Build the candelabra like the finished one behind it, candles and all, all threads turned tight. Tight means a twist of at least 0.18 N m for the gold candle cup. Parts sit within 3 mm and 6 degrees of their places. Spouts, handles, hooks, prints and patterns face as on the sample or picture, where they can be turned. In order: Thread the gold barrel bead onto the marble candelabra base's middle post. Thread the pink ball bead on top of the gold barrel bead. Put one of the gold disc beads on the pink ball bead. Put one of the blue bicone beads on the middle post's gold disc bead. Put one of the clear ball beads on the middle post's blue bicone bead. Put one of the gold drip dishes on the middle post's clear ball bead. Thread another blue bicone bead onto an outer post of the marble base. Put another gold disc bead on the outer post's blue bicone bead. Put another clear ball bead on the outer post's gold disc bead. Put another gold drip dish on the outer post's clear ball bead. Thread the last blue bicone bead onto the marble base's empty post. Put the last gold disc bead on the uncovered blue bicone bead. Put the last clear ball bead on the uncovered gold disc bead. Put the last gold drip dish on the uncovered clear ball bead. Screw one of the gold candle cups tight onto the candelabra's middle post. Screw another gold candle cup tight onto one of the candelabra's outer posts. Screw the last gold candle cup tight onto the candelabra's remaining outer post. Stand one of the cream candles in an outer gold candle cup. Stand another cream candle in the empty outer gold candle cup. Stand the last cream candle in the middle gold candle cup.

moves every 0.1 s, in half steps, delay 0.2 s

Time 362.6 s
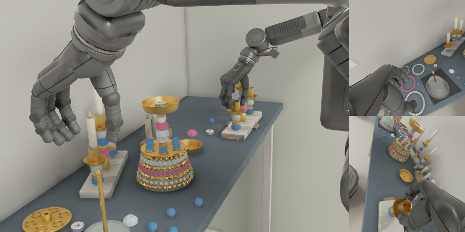C519 R542602576500600500418500443036t515521624i524572626m506573626r490540562l478539557e629531570 L464546376508598518591500458047t515484624i521422626m504422625r488422622l473420609e546499313

R498500501500390500500r500500502e404536506
R500500500502390499500r500500502
R501500502503390498500
R500500500503400498500
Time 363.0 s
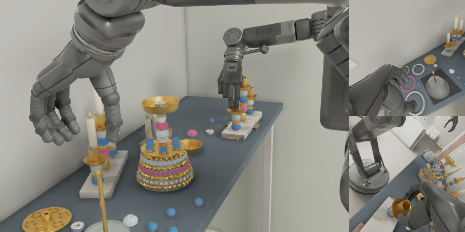C519 R542601576499600499482499402036t515521624i524572626m506573626r490540565l479539559e611540572 L464546376508598518591500458047t515484624i521422626m504422625r488422622l473420609e546499313

R500500503502438499500
R500500503502476499500
hold
hold
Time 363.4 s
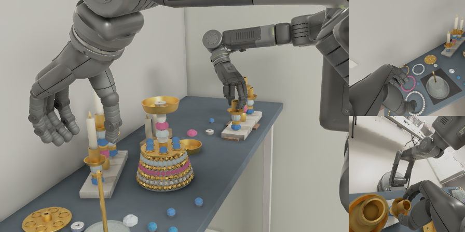C519 R541601576499600500545500411036t515521624i524572626m506573626r490540566l479539559e597543571 L463546376508598518591500458047t515484624i521422626m504422625r488422622l473420609e546499313

hold
Ri500498500m500499500
R500498500500502500500t500505500i500493500m500494500
R502498499500504500500
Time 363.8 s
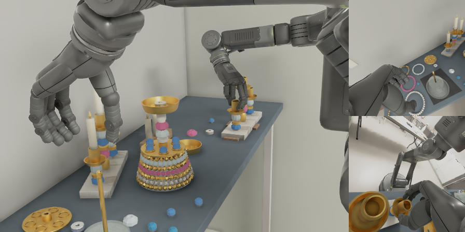C519 R542601577500600500547500412036t515521624i524572626m506573626r490540566l479539559e596543571 L464546376508598518591500458047t515484624i521422626m504422625r488422622l473420609e546499313

R504500499500506500500i500494500m500494500
R504500499500510500500t500504500m500495499
R503500500500528500500t499500500m500499499
R500500500500552500500t501508498i499495498m500497498r500500499l500500499
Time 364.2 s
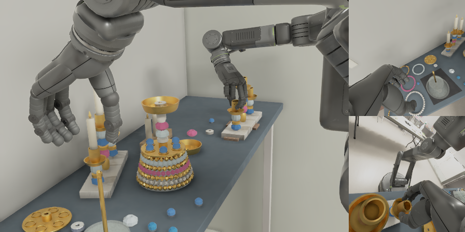C519 R542601576500600500544500410026t515525624i524565626m506566626r490540566l479539559e597543571 L464546376508598518591500458047t515484624i521422626m504422625r488422622l473420609e546499313

R500500500500582500500t502516495i498492497m500494497r500500497l500500497e559484505
R501500502500604500500t503522494i498490497m500491497
R503498500498614501500r500500497l501500497
R502498499498618501500t504520494i499489497r500500497l501501498
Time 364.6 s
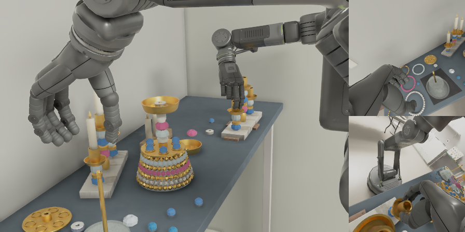C519 R542602576500600501502501400022t514527624i524564625m506564624r490540564l479539558e604542572 L464546376508598518591500458047t515484624i521422626m504422625r488422622l473420609e546499313

R502500499500616500500l501501498
R502500499500614500500m500491496r500500497l500500498
R502498499501600502500
R502500499501582502500m499490496r500501497l500500498
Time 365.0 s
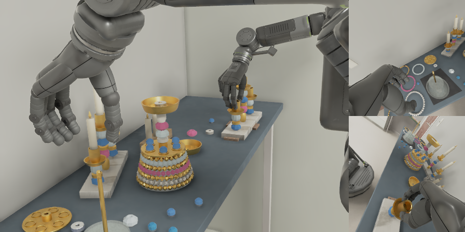C519 R542602577501600500427501432021t514528624i525564626m506565625r490540561l479540555e624535571 L464546376508598518591500458047t515484624i521422626m504422625r488422622l473420609e546499313

R502500499500574500500
R502500499500568500500
R500500497500562500500t505518494i497488496r500501498l500501499
R500500497500558500500
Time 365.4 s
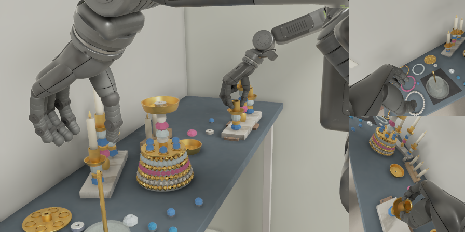C519 R542602577501600500401501485021t514528624i525564626m505565625r490541558l479540553e635525568 L464546376508598518591500458047t515484624i521422626m504422625r488422622l473420609e546499313

R500500497500556500500
R500500497502558499500r499501499l500501499
R500500497502562499500
R500500497502566499500
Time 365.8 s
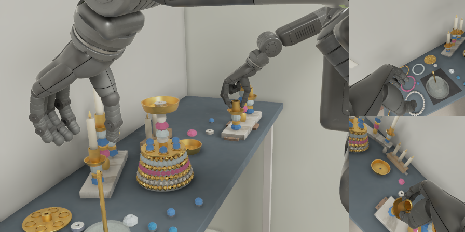C519 R542602577500600499404500526021t515528624i524565626m505564625r490542556l478541552e637523567 L464546376508598518591500458047t515484624i521422626m504422625r488422622l473420609e546499313

R499498498502572499500
R499500498502590499500
R499500498500608500500e435560517
R499498498502616499500t501518495i498486496r500501500
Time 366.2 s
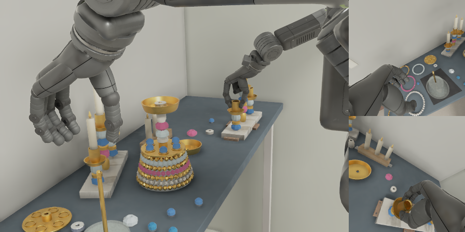C519 R542602577500600499428501569021t516528624i524565626m505564624r489542556l478542551e635525568 L464546376508598518591500458047t515484624i521422626m504422625r488422622l473420609e546499313

R497498500502618499500
R497498500500618497500
R499498498500608497500e406556499
R499498498500566497500i498488496m501492497
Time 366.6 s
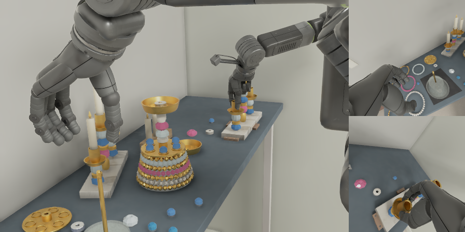C519 R542602577499600500502500600021t516527624i524564626m505563624r490543556l478542551e620539571 L464546376508598518591500458047t515484624i521422626m504422625r488422622l473420609e546499313

R499498498500526497500
hold
hold
R499498498502496499500t501514497i499491498m499494498
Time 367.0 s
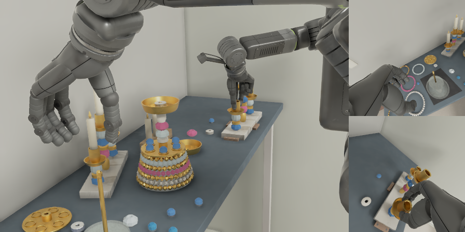C519 R542602577500600500541500591021t516527624i524564626m507564625r490543556l478542551e608546571 L464546376508598518591500458047t515484624i521422626m504422625r488422622l473420609e546499313

R499498498500490500500t500504499i500497499m500498499
R499498498500472500500t500499500i500501500m500501500
R499500498500448500500t500498500
R498500501500418500500t500498500i499501500m500501500
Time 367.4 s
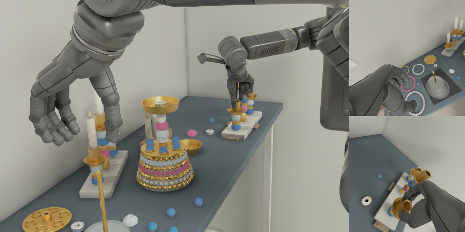C519 R542602576500600500537500593023t516527624i524565626m506565625r490543556l478542551e608546571 L464546376508598518591500458047t515484624i521422626m504422625r488422622l473420609e546499313

R498500501500392500500t500497500i499502500m500502500
R500500500500382500500t500495500i500507500m500506500r500499502l500499501
R500498500500380500500t500497500i500506499m500507500r500497503l501498503
R498498501498392501500i500503499r500498506l501498506
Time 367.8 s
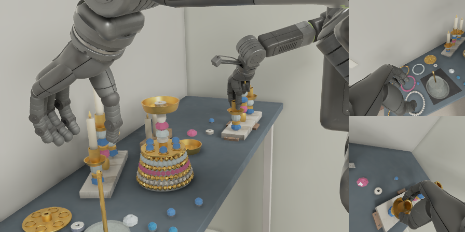C519 R542602576501600500475500597028t516524624i523568626m506567625r490543556l478542551e621538571 L464546376508598518591500458047t515484624i521422626m504422625r488422622l473420609e546499313

R498498501498408501500m500501500r500499504l500500504
R498500501498418501500l500500502
R500500503498430501500r500500502l500500502
R498498504498438501500
